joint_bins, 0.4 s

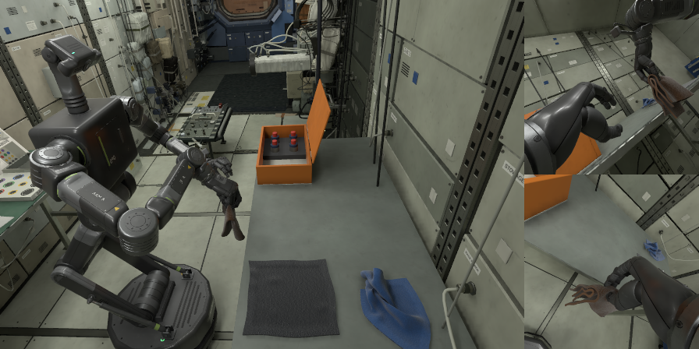R joints 68 28 -79 113 34 -93 81, 459 -52 108, 0 0 -100, 100 -5 0, 4, tips 10 37 123, 23 55 125, 8 58 125, -10 43 56, -22 42 51. L joints -6 49 -29 108 23 27 14, 411 160 80, 69 -58 -43, -32 28 -90, 40, tips 15 -19 124, 24 -74 125, 6 -74 125, -10 -40 66, -21 -40 59. Torso joints 319. Base. Camera 687 -907 797, -10 83 -55, 99 7 -7

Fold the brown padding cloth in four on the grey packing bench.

123 124 120 115 120 134 138 1 128 128 128 128 128 128 128 128 128 128 128 128 128 128 128 128 128 129 129 128 127 128 106 128 128 128 128 128 128 128 128 128 128 128 128 128 128 128 127 128 128 128
